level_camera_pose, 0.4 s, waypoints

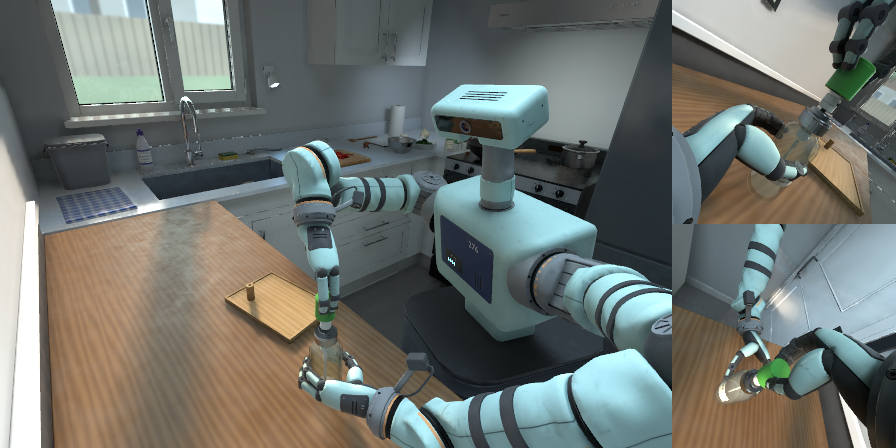R -10 329 437, 0 100 0, 14 0 -99, 23, tips 13 21 104, 20 57 105, 5 57 105. L -7 447 431, -28 17 95, 96 0 28, 48, tips 13 -9 105, 18 -69 105, 4 -70 105. Base. Camera 525, 1 42 91, 100 -2 0
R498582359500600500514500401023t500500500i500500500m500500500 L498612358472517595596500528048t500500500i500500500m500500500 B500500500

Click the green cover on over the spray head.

R498583359501600500514500401008t504537482i498479492m499481491 L498612358472517594596500528033t502465491i499523495m500513498
